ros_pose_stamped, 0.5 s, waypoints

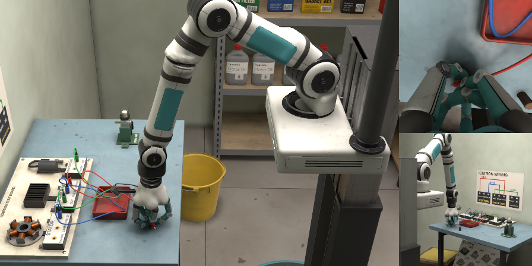R 511 152 2, 7 5 -100, -77 -64 -9, 8, tips 0 -6 136, -15 5 114, 6 12 134, -8 14 134, 20 7 89. Base. Camera 377 1340 1145, -1 -82 -57, -100 0 1
pose: {position: {x: 0.5111, y: 0.1519, z: 0.0025}, orientation: {x: -0.904, y: 0.425, z: -0.021, w: 0.038}}
gripper: {position: 0.0075}
thumb: {thumb_x: 0.0000, thumb_y: -0.0056, thumb_z: 0.1356}
index: {index_x: -0.0155, index_y: 0.0046, index_z: 0.1144}
middle: {middle_x: 0.0061, middle_y: 0.0120, middle_z: 0.1345}
ring: {ring_x: -0.0080, ring_y: 0.0142, ring_z: 0.1342}
little: {little_x: 0.0201, little_y: 0.0071, little_z: 0.0894}
base: {forward: 0.0000, left: 0.0000, turn_left: 0.000}

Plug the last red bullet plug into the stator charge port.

pose: {position: {x: 0.5099, y: 0.1518, z: 0.0253}, orientation: {x: -0.904, y: 0.425, z: -0.021, w: 0.037}}
gripper: {position: 0.0000}
thumb: {thumb_x: 0.0000, thumb_y: 0.0110, thumb_z: 0.1214}
index: {index_x: -0.0215, index_y: 0.0066, index_z: 0.1045}
middle: {middle_x: 0.0021, middle_y: 0.0013, middle_z: 0.1271}
ring: {ring_x: -0.0019, ring_y: 0.0025, ring_z: 0.1265}
little: {little_x: 0.0198, little_y: 0.0065, little_z: 0.0941}
